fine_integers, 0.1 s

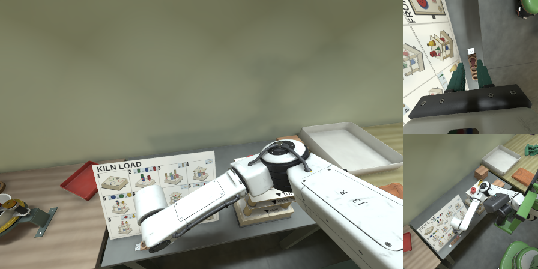R 721 238 872, -1 0 -100, -99 15 0, 28. Base. Camera 522 169 1485, 71 -23 -67, -31 -95 0
72132,23835,87242,20460,-23756,-7,2798,0,0,0

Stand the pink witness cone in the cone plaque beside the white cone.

72140,25810,86243,20495,-23802,-14,2798,-6,-10,1
